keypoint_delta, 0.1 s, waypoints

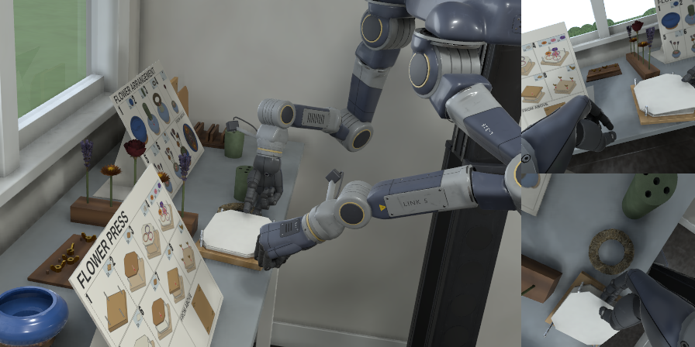R 31 671 1452, -26 56 -79, 19 83 52, 9, tips 15 34 124, 24 59 126, 6 58 125, -10 42 56, -22 41 51. L 82 657 1201, -7 91 40, 100 7 2, 0, tips 14 -38 125, 16 -55 126, 6 -43 74, -10 -40 66, -22 -39 60. Base. Camera 730, 3 37 93, 100 -9 0

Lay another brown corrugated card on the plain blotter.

R506496515496489494500507506t500495500i499507500m500507500r500498506l501498505 L500500502500500498500499498t500500500i500500500m500500500l500500500 B500500500
